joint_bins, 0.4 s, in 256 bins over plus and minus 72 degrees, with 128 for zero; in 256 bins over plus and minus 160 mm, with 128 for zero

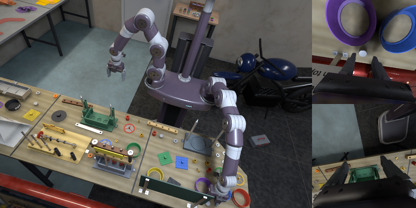R joints 89 3 20 128 1 29 -90, 66 -456 248, 1 -1 -100, 1 100 -1, 94. L joints 14 70 7 62 7 27 -21, 615 317 56, 24 0 -97, 0 100 0, 47. Torso joints 716. Base. Camera 943 -66 1132, -64 -6 -77, -25 96 13

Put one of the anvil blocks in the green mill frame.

130 129 128 127 127 128 126 255 127 131 127 125 128 128 129 129 128 128 128 128
